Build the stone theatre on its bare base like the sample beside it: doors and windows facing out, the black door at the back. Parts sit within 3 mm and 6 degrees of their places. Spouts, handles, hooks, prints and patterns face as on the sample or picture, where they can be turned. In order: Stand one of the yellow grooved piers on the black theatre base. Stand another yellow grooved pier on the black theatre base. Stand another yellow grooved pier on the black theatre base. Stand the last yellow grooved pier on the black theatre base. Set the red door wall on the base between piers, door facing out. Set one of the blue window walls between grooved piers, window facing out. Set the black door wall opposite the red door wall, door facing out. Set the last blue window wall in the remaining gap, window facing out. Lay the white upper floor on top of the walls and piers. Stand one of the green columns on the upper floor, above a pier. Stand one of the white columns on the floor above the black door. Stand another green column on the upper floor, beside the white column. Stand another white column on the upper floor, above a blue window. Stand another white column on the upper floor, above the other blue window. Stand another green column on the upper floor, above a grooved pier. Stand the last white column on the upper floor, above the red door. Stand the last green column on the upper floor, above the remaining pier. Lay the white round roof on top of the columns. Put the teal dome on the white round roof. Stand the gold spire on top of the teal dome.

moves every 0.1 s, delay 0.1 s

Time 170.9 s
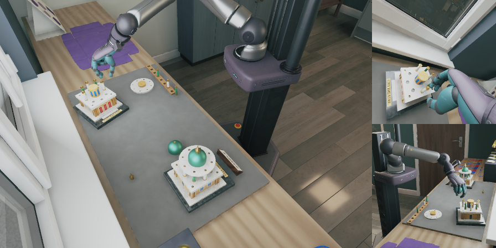C547 R420659476496600497401496489024t515527624i524566625m507566625r491540566l478539559e510588549

R550507546501490498500e546495546
R549507547501489498500e549498544
R549507546501489499500e552500542
R549507546501489499500e554503540
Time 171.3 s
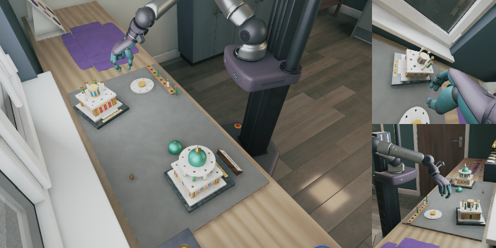C547 R437662492498600498403497477024t515527624i524566625m507566625r491540566l478539559e526586565

R549508546501490499500e556507538
R548510545501490498500e557512535
R547514544500490498500e557518533
R544523540500490498500e552523529
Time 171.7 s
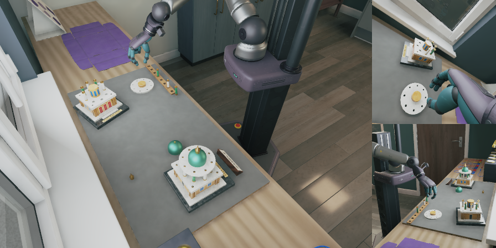C547 R453665508499600499406499466024t515527624i524566625m507566625r491540566l478539559e545589577

R538531535500492499500e543525524
R527535524501494499500e526523516
R516533514
R507522505
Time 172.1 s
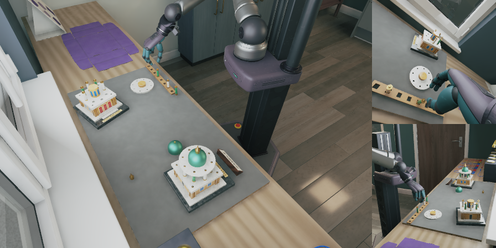C547 R465675519500600499409500458024t515527624i524566625m507566625r491540566l478539559e556597584

hold
hold
hold
hold
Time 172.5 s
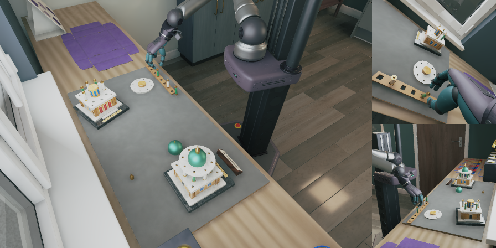C547 R466679520501600500410500457024t515527624i524566625m507566625r491540566l478539559e556598584

hold
hold
R500500499
R499500499
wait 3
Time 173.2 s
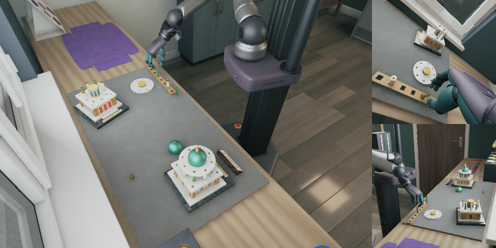C547 R465679520501600500410500457024t515527624i524566625m507566625r491540566l478539559e556598584

R501509499t500504500i500495500m500495500
R501518499
R501522499i500494500m500495500
R501519499t500503500i500494500m500495500e494512503
R501512499t500503500i500494500m500495500e497509503
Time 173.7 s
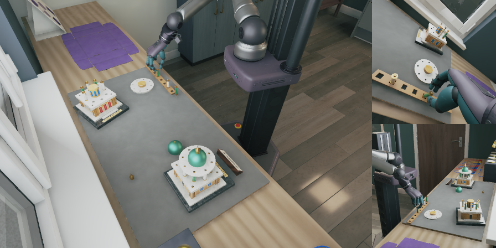C547 R465685519501600500410500457015t515531624i524560626m506561625r491540566l478539559e553600584

Ri500494500m500495500e499506502
Rt500503501i500494500m500495500
Rt500503500i500495499m500495500
Rt500505500m500495500
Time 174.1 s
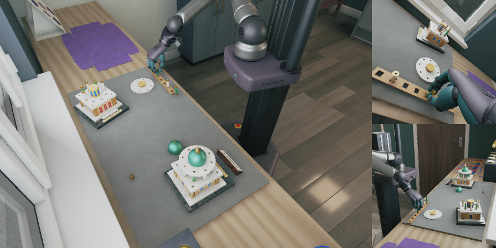C547 R465687519500600500410500457005t515534625i524553626m507555625r491540566l478539559e553602585

Rt500504499i499498499m500499499
Rt501507498i499497499m499498498r499500498l501500498
Rr499500497
Rl501500497
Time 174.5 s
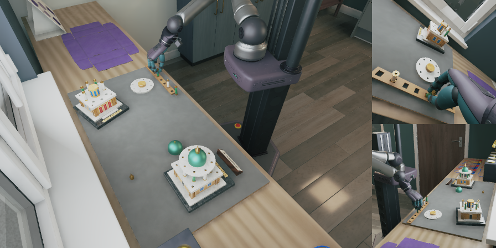C547 R465687519501600500410500457002t515536624i524552625m506554625r490540564l479539558e553602585

Rt500504498r500500497
R500499500
Rr500501497l500501498
hold
